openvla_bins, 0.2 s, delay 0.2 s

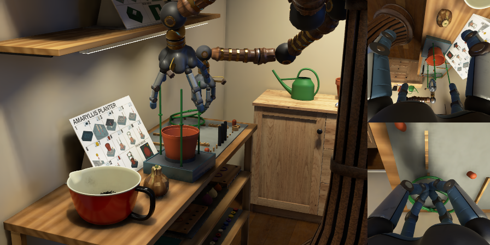R 103 -81 2565, 0 96 29, -92 11 -37, 2, tips 0 -10 176, 13 -2 176, -2 12 177, -10 0 175. L -10 -105 1651, 7 77 64, -82 41 -40, 195, tips 0 110 179, 110 0 179, 0 -110 179, -110 0 179. Base. Camera 775, 0 -96 -29

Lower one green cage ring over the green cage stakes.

128 141 133 128 128 128 0 128 129 127 126 128 126 128 127 127 130 128 127 128 128 128 128 128 128 255 128 128 128 128 128 128 128 128 128 128 128 128 128 128 128
